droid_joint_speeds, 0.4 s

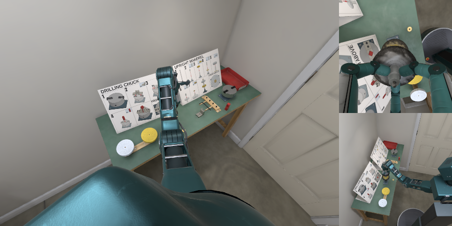R joints -52 46 76 -14 -84 -161, 454 437 235, 0 0 -100, -87 -49 0, 19, tips 0 -20 135, 14 8 136, -15 9 136. Torso joints 717. Base. Head 46 52. Camera 81 54 825, 42 44 -79, 72 -69 0

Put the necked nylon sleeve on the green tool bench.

[0.00, 0.14, 0.10, 0.00, -0.24, -0.06, 0.97, 0.000, 0.003, -0.002, -0.004, 0.000, -0.003, 0.003, -0.001, -0.003, 0.000, 0.000, 0.000, 0.000, 0.00, 0.00]
